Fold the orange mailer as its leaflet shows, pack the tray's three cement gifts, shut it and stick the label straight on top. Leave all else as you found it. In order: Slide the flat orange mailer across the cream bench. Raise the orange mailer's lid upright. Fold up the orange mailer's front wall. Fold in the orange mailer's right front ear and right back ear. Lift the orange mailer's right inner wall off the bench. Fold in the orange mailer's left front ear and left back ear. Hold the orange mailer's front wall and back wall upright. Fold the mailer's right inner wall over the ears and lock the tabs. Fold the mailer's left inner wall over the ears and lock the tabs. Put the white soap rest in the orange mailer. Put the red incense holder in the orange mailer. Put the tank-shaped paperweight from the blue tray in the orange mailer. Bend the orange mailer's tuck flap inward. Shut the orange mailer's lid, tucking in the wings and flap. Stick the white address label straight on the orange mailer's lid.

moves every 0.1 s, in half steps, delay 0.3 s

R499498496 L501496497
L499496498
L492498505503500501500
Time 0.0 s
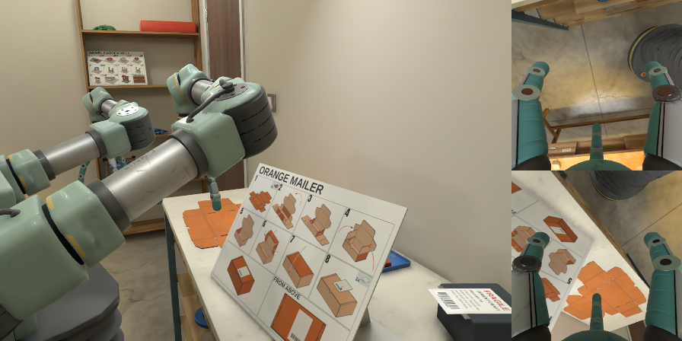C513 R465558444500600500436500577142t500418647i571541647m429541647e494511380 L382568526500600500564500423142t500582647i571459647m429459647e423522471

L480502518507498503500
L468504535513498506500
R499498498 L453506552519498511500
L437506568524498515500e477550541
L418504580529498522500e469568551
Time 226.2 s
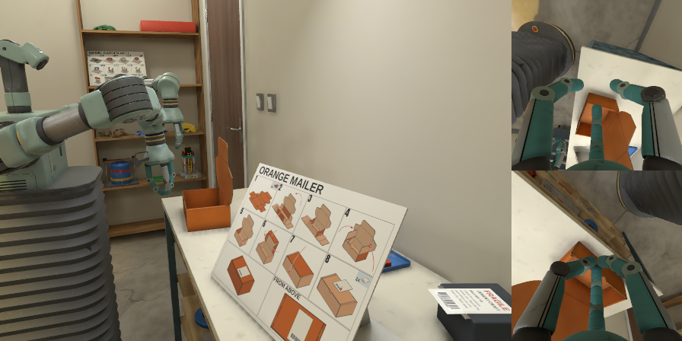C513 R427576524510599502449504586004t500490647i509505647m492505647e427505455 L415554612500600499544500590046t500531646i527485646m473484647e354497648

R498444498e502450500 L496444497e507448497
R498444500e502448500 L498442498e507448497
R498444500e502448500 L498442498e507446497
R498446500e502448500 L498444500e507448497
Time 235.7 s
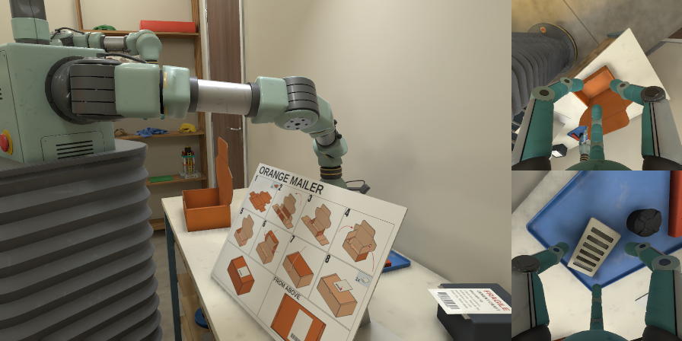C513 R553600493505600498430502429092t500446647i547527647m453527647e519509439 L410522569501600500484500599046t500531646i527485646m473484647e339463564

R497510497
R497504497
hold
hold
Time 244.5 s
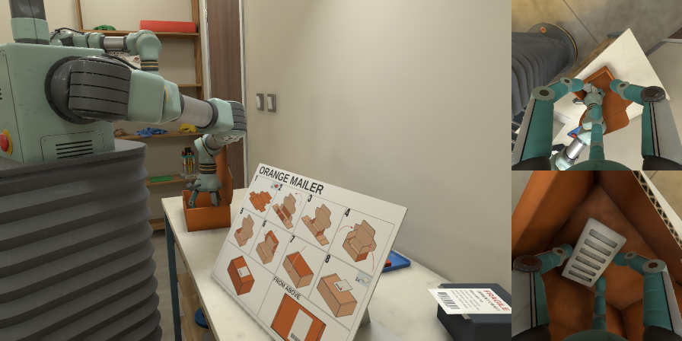C513 R457606546497600495452503588061t500451647i525522644m475522644e481521486 L410522570501600500484500599046t500531646i527485646m473484647e339463564

Rt500505500
Ri504499500m497499500
R499490496
R499482496
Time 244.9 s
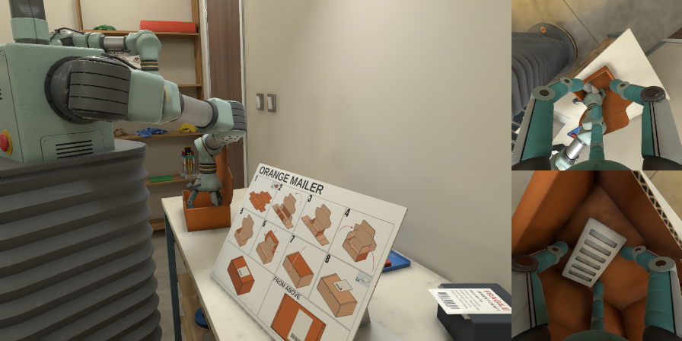C513 R457606546497600495452503588085t500445647i540526646m459526647e481521486 L410522570501600500484500599046t500531646i527485646m473484647e339463564

R500472497
R500462497
R500448497
R500436497
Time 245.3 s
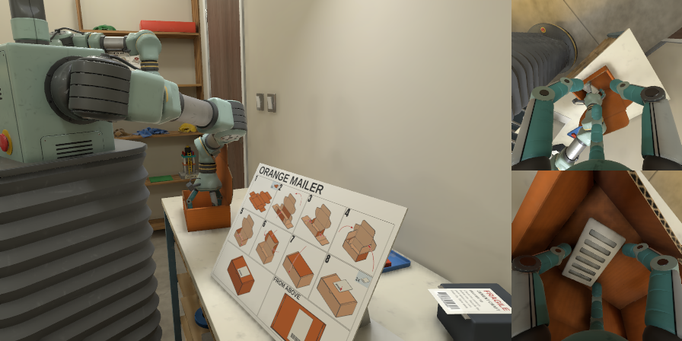C513 R456606546497600495452503588085t500449647i544525647m457525647e481520486 L410522570501600500484500599046t500531646i527485646m473484647e339463564

R499426496
R496420493
R493414487500498500500
R490412473500496500500e521432490
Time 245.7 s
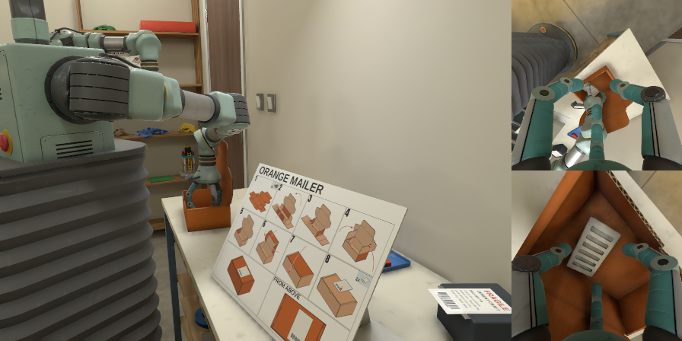C513 R457598546497600495452503588085t500449647i544525647m457525647e483515486 L410522570501600500484500599046t500531646i527485646m473484647e339463564

R492414441500492500500e542432472
R499420405500488500500
R504424377501486501500
R512426364501484501500
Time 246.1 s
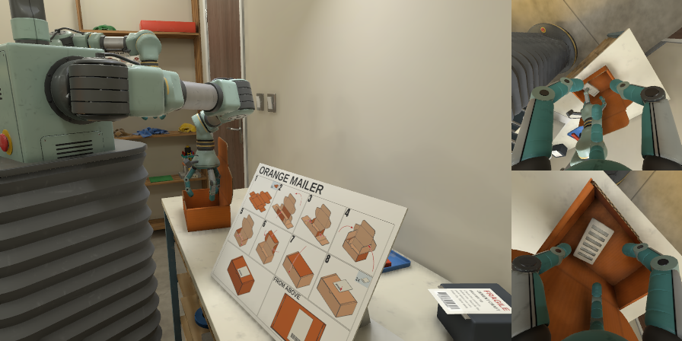C513 R456585544497600495451503587085t500449647i544525647m457525647e486505485 L410522570501600500484501599046t500531646i527485646m473484647e339463564

R524430366503484503500
R543434376501486501500
R569442394501490501500
R595448411501492501500
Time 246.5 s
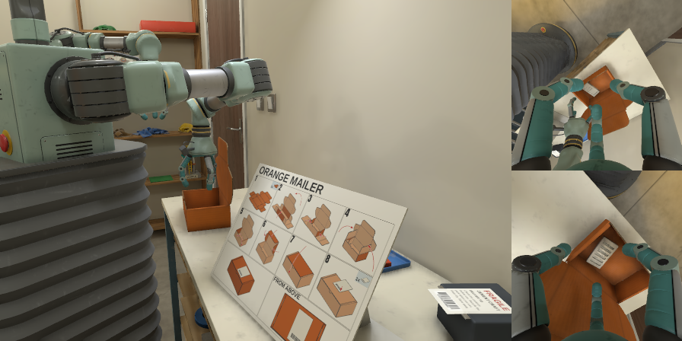C513 R456572527497600496445502583085t500449647i544525646m457525647e498494475 L410522570501600500484501599046t500531646i527485646m473484647e339463564

R619454427503496500500
R634458439
R643466448503504500500
R647476455501510501500e531486395
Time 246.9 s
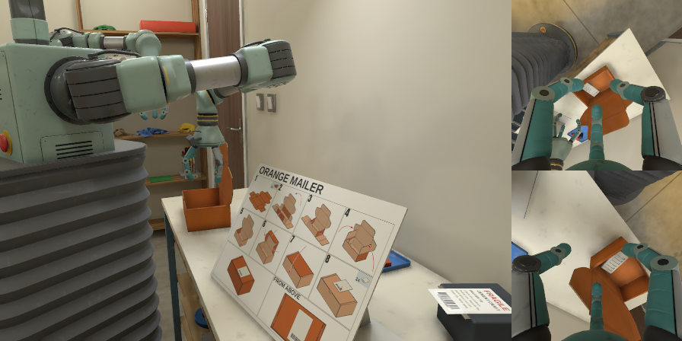C513 R466562509497600498439500579085t500449647i544525646m457525647e511487457 L410522570501600500484501599046t500531646i527485646m473484647e339463564

R650492463503520500500
R650504472503528500500
R651518482503534500500
R653526486503538500500
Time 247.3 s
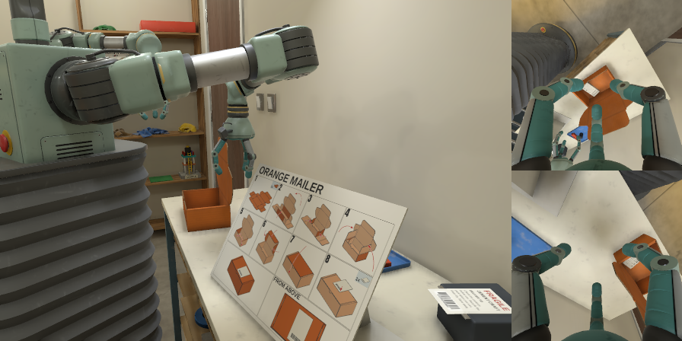C513 R489556500496600500440498580085t500449647i544525646m457525647e519483436 L410522569501600500484500599046t500531646i527485646m473484647e339463564

R651530488504542499500
R650534483503542497500
R640538471503538497500
R630542452503532497500
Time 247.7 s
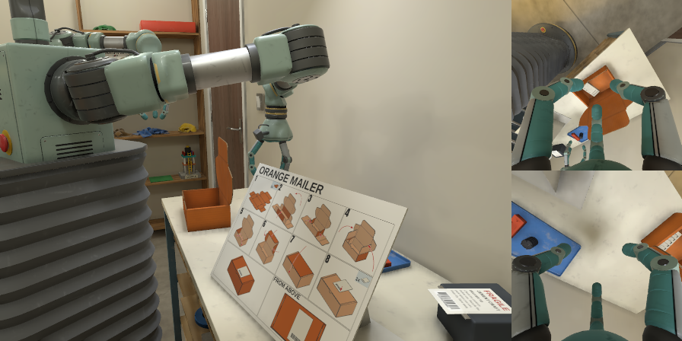C513 R515558496495600502455496589085t500449647i544525646m456525647e521486426 L410522569501600500484500599046t500531646i527485646m473484647e339463564

R616548429504526499500
R605554410504520499500
R598564391504516499500
R591570381503512497500
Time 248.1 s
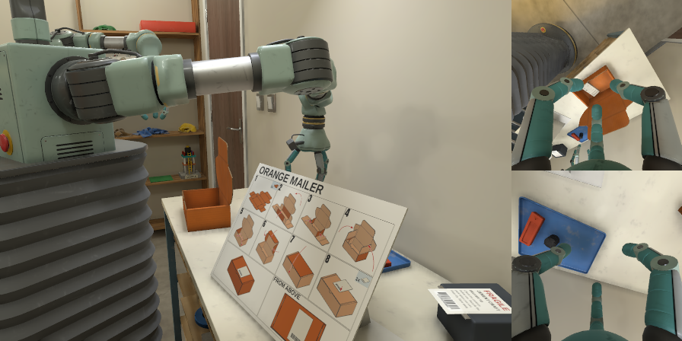C513 R539565493496600504477495597085t500449647i544525646m456525647e522491423 L410522569501600500484500599046t500531646i527485646m473484647e339463564

R579574384503512497500e500540449
R565574395503510497500
R548570412503508497500
R533560431501506499500
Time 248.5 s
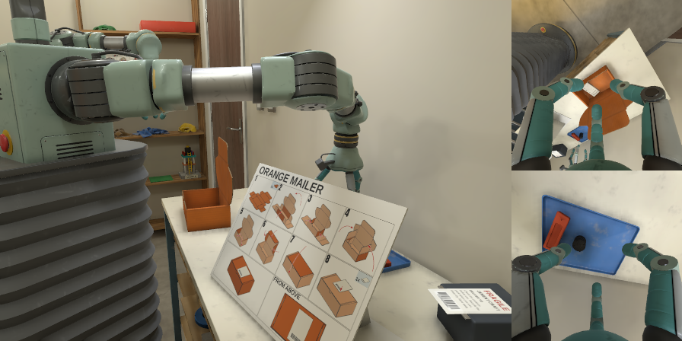C513 R557576476497600507487493599085t500449647i544525646m456525647e523498413 L410522569501600500484500599046t500531646i527485646m473484647e339463564

R518540456501504499500
R507518479
hold
hold
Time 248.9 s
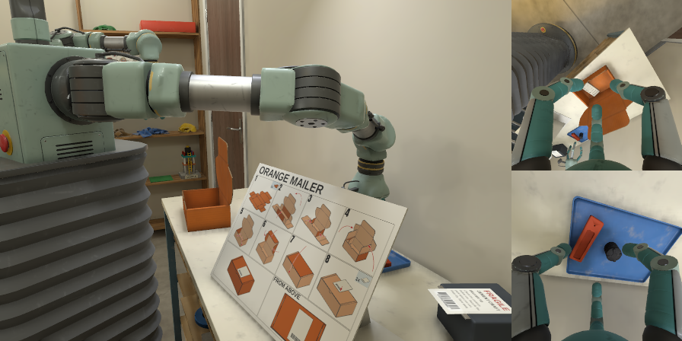C513 R567588460498600509492491599085t500449647i544525646m456525647e523504406 L411522569501600500484500599046t500531646i527485646m473484647e339463564

R496496499
hold
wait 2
R493496501
hold
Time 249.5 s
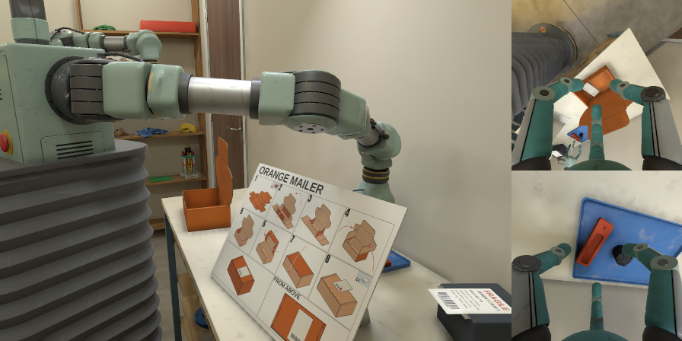C513 R568591458499600509493491599085t500449647i544525646m456525647e523506405 L410522569501600500484500599046t500531646i527485646m473484647e339463564

hold
hold
hold
R496504501t500508500i493496500m507496500
R494516503500502500500t500512500i489494500m510494500
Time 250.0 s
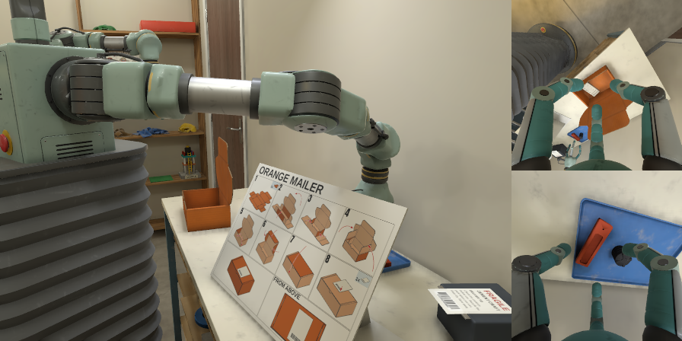C513 R568591458499600509493491599085t500449647i544525646m456525647e523506404 L410522569501600500484500599046t500531646i527485646m473484647e339463564

R492530503t500508500i493496500m506496500
R492538503t500508498i490494498m510494498
R493540501t500503500i498499500m503498500
R494538503t500509498i490495498m510494498
R496534501t500517496i481489494m519489494
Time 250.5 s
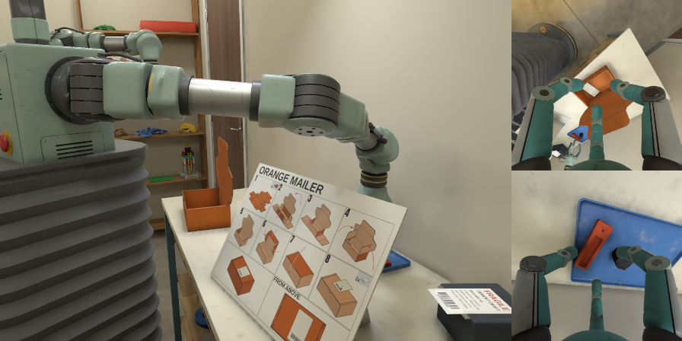C513 R567594458498600509493491599066t500459647i536520647m464521647e523507405 L410522569501600500484500599046t500531646i527485646m473484647e339463564

R494530503t500499501i501501501m498501501
R496518510t500493502
R494510517
R496502521
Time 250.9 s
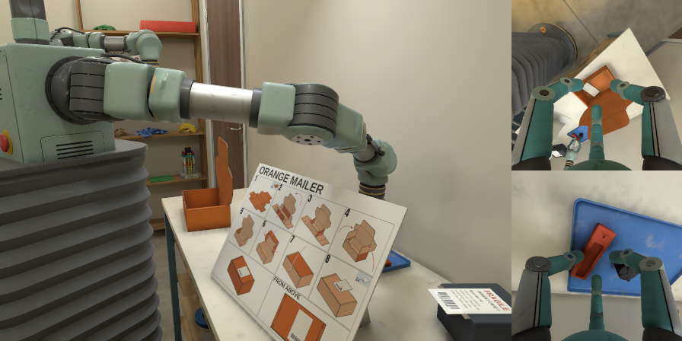C513 R567601459498600509493491599035t500473644i522513643m478512643e522511408 L411522569501600500484500599046t500531646i527485646m473484647e339463564

R497500520i502501500
R496504513t500499500
R497508506
R497510497
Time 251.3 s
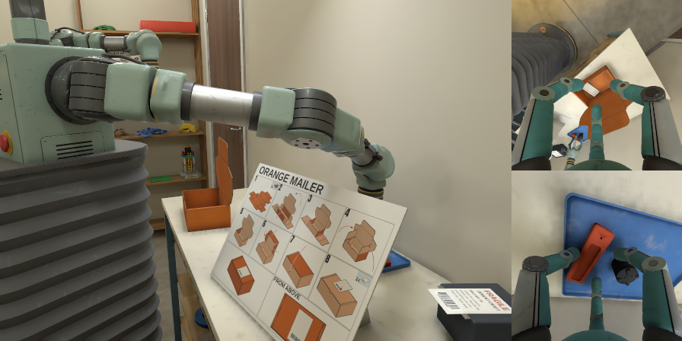C513 R567604462498600509494491599059t500462647i532519647m468519647e522513410 L410522569501600500484500599046t500531646i527485646m473484647e339463564

R497508497
R497504497t500501500
hold
hold
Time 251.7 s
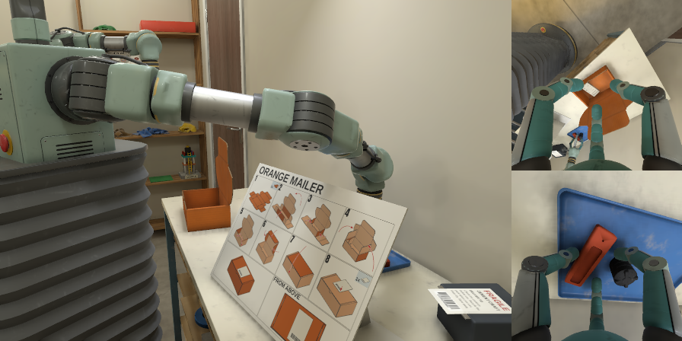C513 R566606463498600509493491599060t500462647i532519647m467519647e522515412 L410522569501600500484500599046t500531646i527485646m473484647e339463564

hold
Rt500505500i496497500m505497500
hold
Rt500502500i496497500m505497500
Rt500498500i496498500m505497500
Ri496498500m505497500
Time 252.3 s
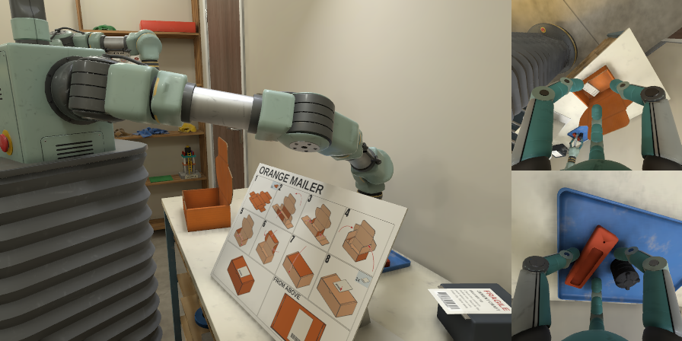C513 R567606463498600509493491599058t500463647i532519647m468518647e522515413 L410522569501600500484500599046t500531646i527485646m473484647e339463564

Ri496498500m505497500
Ri496498500m505497500
Ri496498500m505497500
Ri496497500m505497500
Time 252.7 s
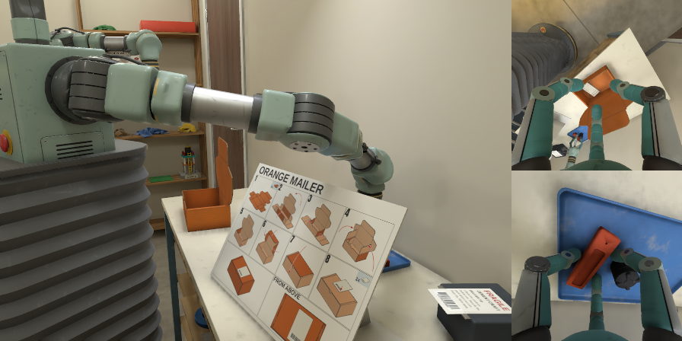C513 R567606463498600509493491599048t500464647i527515647m475515647e522515413 L410522569501600500484500599046t500531646i527485646m473484647e339463564

Ri496497500m505497500
Ri496497500m505497500
Ri495497500m505497500
Ri495497500m506497500
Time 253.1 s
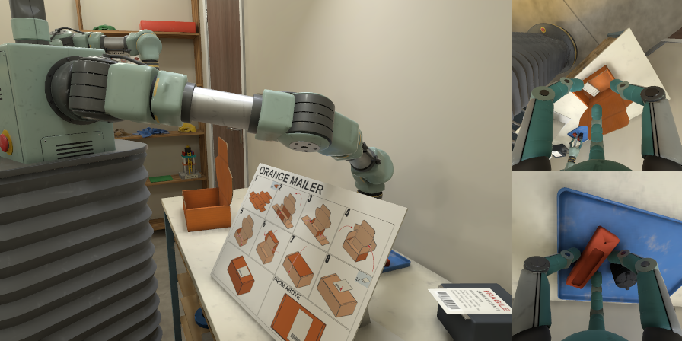C513 R567606463498600509493491599041t500464647i522513647m480511647e522515413 L410522569501600500484500599046t500531646i527485646m473484647e339463564

Ri495497500m501500499
Ri495497500m499500499
Ri495497500
Ri494496500
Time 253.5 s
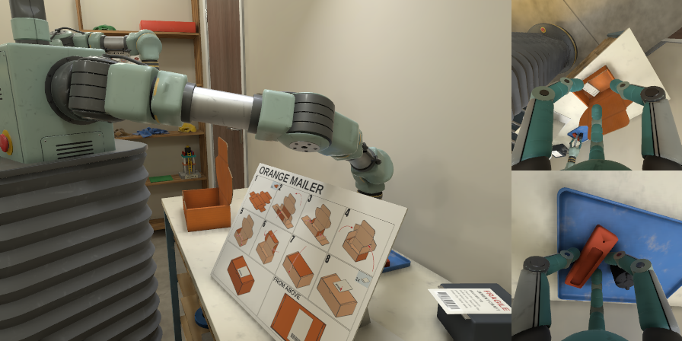C513 R567606463498600509493491599034t500463647i518510647m485509648e522515413 L410522569501600500484500599046t500531646i527485646m473484647e339463564

Ri494496499
Ri494495499
Ri493495499
hold
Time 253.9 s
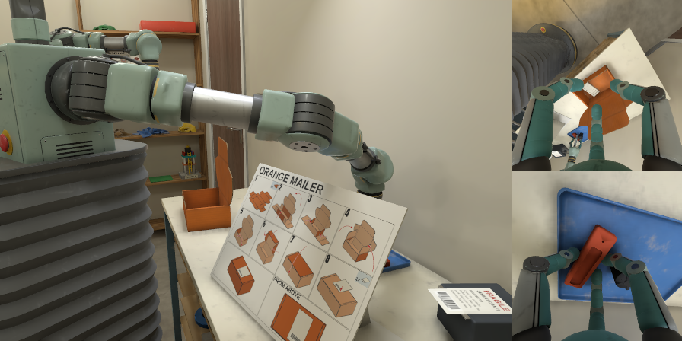C513 R567606463498600509493491599031t500462647i513508648m485509647e522515413 L410522569501600500484500599046t500531646i527485646m473484647e339463564

Rt500504499i495495497m504498499
Rt500511497i489491491m511494494
Rt500517495i483488486m517490490
R496488499t500518495i483487486m516491490
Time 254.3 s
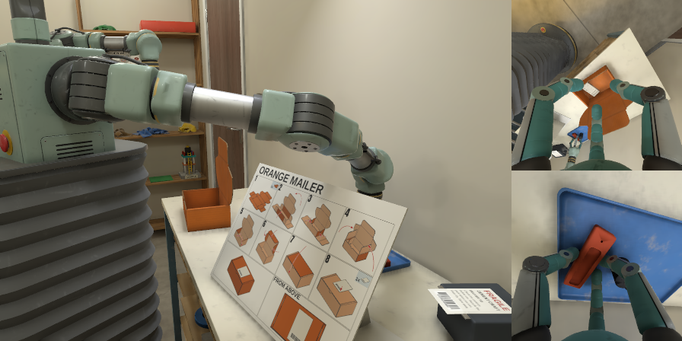C513 R567606463498600509493491599029t500462647i508507649m484509647e522515413 L410522569501600500484500599046t500531646i527485646m473484647e339463564

R496472499t500518495i486487489m512492493
R497450500i487487490
R497426500
R493412504
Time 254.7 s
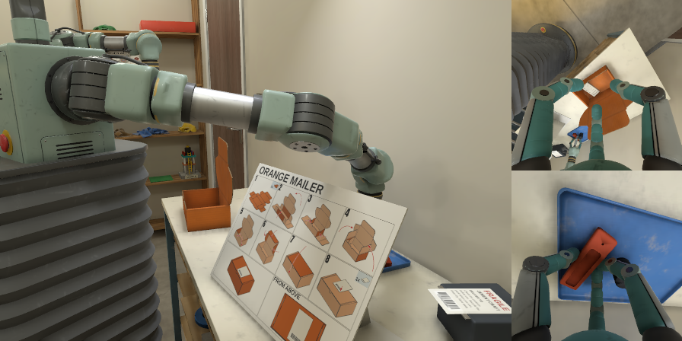C513 R566606463498600509493491599020t500463647i503506645m492505643e522515413 L411522569501600500484500599046t500531646i527485646m473484647e339463564

R489404514
R480408531500498500500
R472416551500496500500
R453420572500494500500
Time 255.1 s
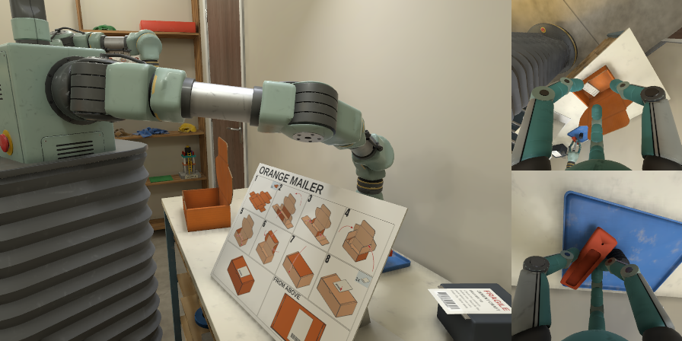C513 R566596463499600509493491599020t500463647i503506645m492505643e523509409 L411522569500600500484500599046t500531646i527485646m473484647e339463564

R433418595500492500500i488486489e501454549 Le507502501
R414416606500490500500
R401416607499488499500
R392424596499484499500
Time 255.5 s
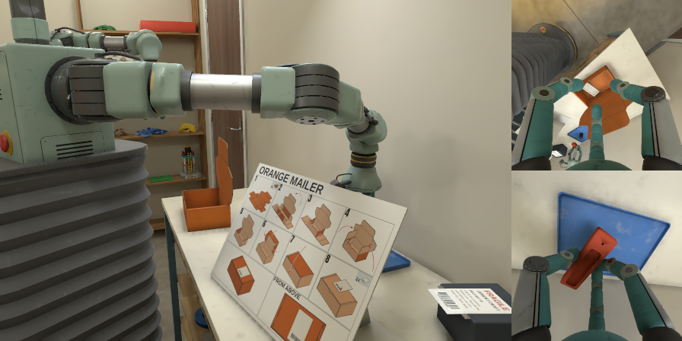C513 R563582470498600509492491599020t500463647i503506645m492505643e523502410 L411522569501600500484500599046t500531646i527485646m473484647e339463564

R382432580500480500500
R373440559500474500500i489486490
R361448537501466501500
R351456521500460500500
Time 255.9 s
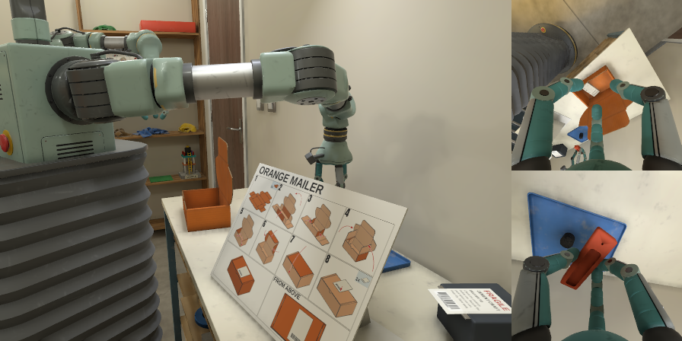C513 R548569488498600509485491598020t500463647i503506645m492505643e523494418 L410522569500600500484500599046t500531646i527485646m473484647e339463564

R346460510501456501500
R344464508500456500500e491468531
R343470510499458501500
R344480517499464501500
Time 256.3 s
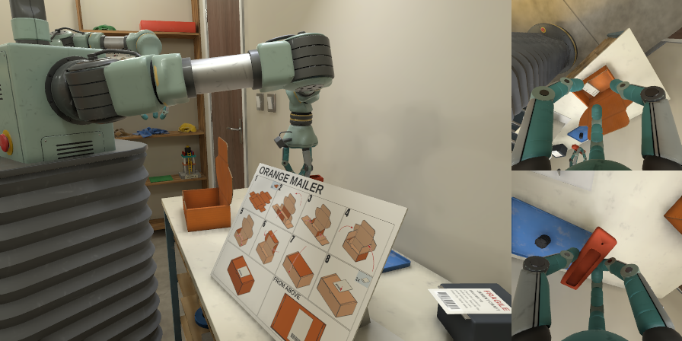C513 R525561496497600509468491594019t500463647i503506645m492505643e522488421 L410522569501600500484500599046t500531646i527485646m473484647e339463564

R347492522499472501500t500518494i490486491m511493492
R349506532501482501500
R350520539
R356530548
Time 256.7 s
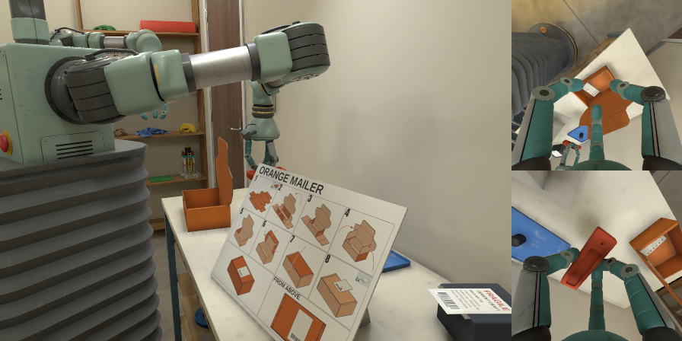C513 R499556498495600507446491584019t500463647i503506645m492505643e521484427 L410522569501600500484500599046t500531646i527485646m473484647e339463564

R363536558
R378538571500502500500e443528627
R401542588500506500500e435534624
R426542607500510500500e429536616
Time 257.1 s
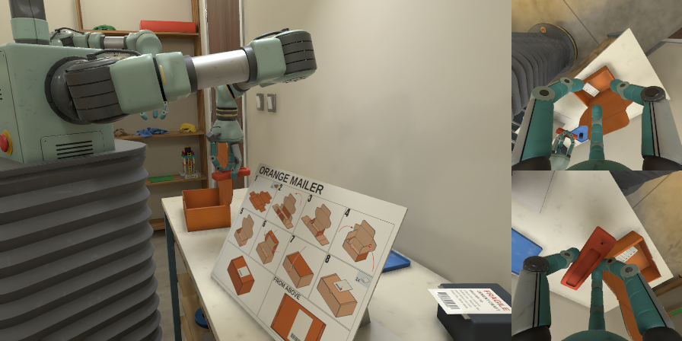C513 R475559505495600507440491579019t500463647i504506645m492505643e517485443 L410522569501600500484500599046t500531646i527485646m473484647e339463564

R449544624501512501500e426542605
R464546637501514501500
R476548643501514501500i491485491m511492492
R480546644500514500500
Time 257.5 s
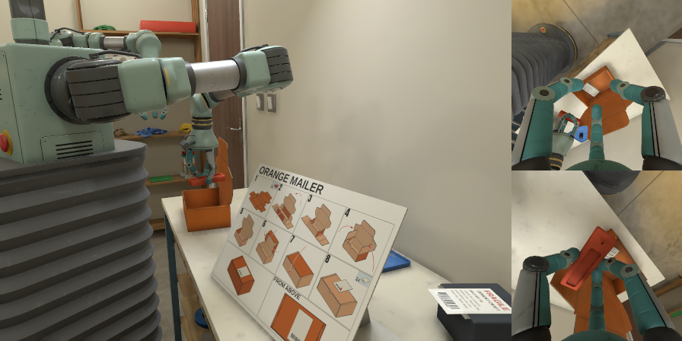C513 R457566519495600507442492581019t500463647i504506645m492505643e506490465 L410522570501600500484500599046t500531646i527485646m473484647e339463564

R481544643501514499500
R481542631501514499500
R484536612503512500500
R490524581503510500500
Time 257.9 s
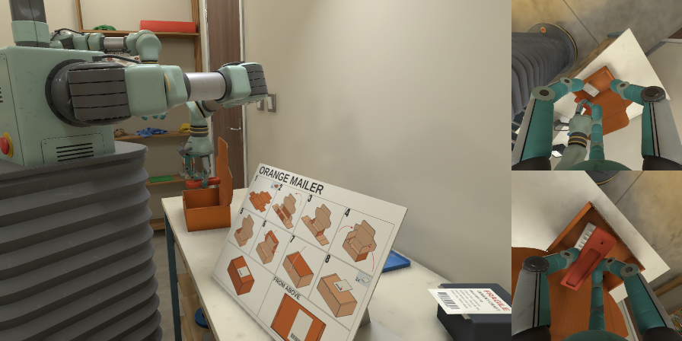C513 R451574543494600507448491585019t500463647i504505645m492505643e492498481 L410522570501600500484500599046t500531646i527485646m473484647e339464563

R496512544
hold
Ri492486492m510491492
hold
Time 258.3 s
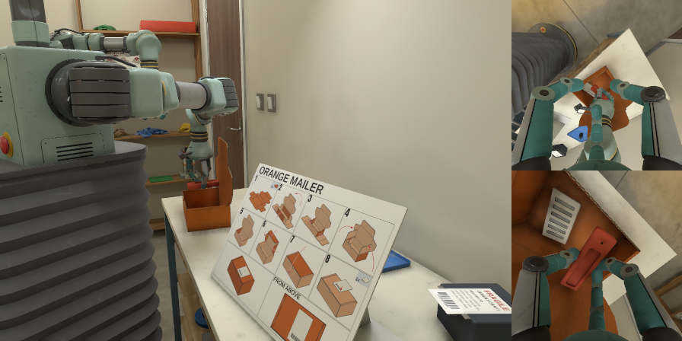C513 R448581563495600507455492589019t500463647i504505645m492505643e473506493 L410522570501600500484500599046t500531646i527485646m473484647e339464563

R501496496501500499500
hold
hold
hold
